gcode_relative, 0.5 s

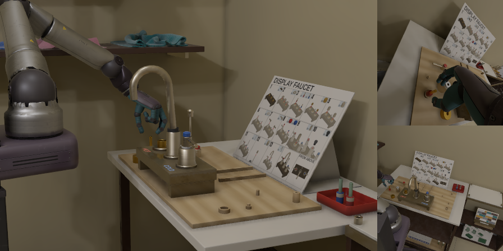R 503 199 97, 0 0 -100, 80 -60 1, 38, tips 15 20 124, 24 73 125, 6 73 125, -10 40 66, -21 39 60. Base. Camera -380 -1370 479, 54 82 -20, 84 -55 0

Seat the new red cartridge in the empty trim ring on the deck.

G91 G1 X-0.1 Y-2.0 Z-30.2 A0.2 B0.5 C0.0 S27.8
M100 (thumb) -0.1 3.9 0.0
M100 (index) 0.0 -6.2 0.0
M100 (middle) 0.0 -6.2 0.1
